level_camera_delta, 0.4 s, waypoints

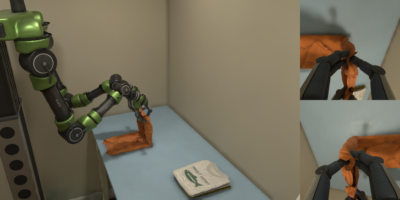R -50 707 1370, 22 97 8, -91 24 -34, 0, tips 0 -6 141, 12 7 143, -12 7 143. L -99 705 1499, 23 97 9, 91 -25 34, 0, tips 0 7 141, 12 -9 144, -12 -9 144. Base. Camera 1693, -1 39 92, 100 3 0

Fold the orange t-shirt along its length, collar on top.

R535500513499500500500t500517490i500487494m500486493 L535499512500500500500t500483490i500515493m500514494 B470499500
